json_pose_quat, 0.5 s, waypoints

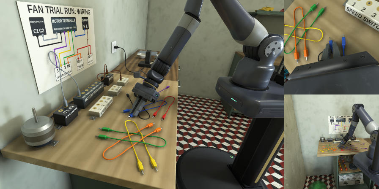R 599 73 16, 50 40 -76, 63 -78 0, 10. Base. Camera 649 649 388, -12 -89 -44, -99 10 6
{"arm": {"position": [0.599, 0.073, 0.016], "rotation": [0.114, -0.886, -0.311, -0.324], "gripper": 0.010}, "base": [0.000, 0.000, 0.000]}

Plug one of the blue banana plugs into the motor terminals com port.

{"arm": {"position": [0.614, 0.038, 0.063], "rotation": [0.059, -0.833, -0.453, -0.313], "gripper": 0.000}}
